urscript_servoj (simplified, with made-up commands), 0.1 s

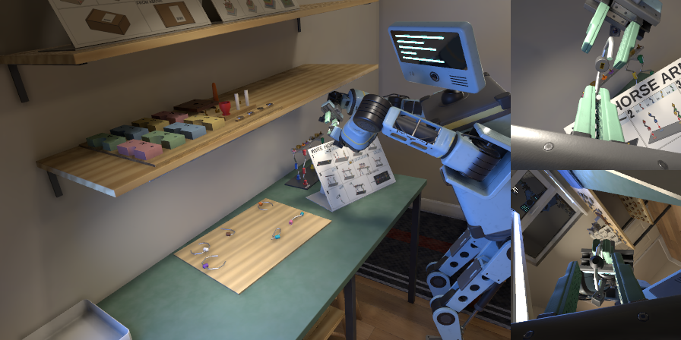R joints 97 56 -62 77 -32 78 50, 547 -248 356, -2 96 -28, -54 -25 -81, 36. L joints 141 -1 -128 101 -16 -40 106, 537 -182 333, 59 -80 -14, -67 -38 -64, 4. Torso joints 443. Base. Camera 315 1460 916, 31 -86 -40, -95 -29 -12
right: servoj([1.6871, 0.9778, -1.0836, 1.3523, -0.5560, 1.3594, 0.8675])
right: rq_move(171)
left: servoj([2.4693, -0.0124, -2.2390, 1.7671, -0.2756, -0.6978, 1.8474])
left: rq_move(246)
set_torso([0.443])
set_base([0.000, 0.000, 0.0000])

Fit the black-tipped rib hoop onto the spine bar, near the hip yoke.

right: servoj([1.6789, 0.9684, -1.0874, 1.3850, -0.5670, 1.3206, 0.8799])
left: rq_move(255)
set_base([0.000, 0.000, 0.0001])
